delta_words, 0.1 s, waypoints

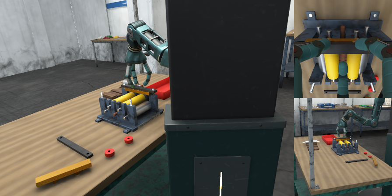R -66 273 912, -1 100 -1, 35 -1 -94, 48, tips 0 -33 152, 28 16 153, -27 16 152. Base. Camera 411, -3 36 93, 100 9 0

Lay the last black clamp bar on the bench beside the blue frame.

R down 1 away 1 tipaway 1 ccw 1 close 1t500499501i500500500m500500500 B500500500
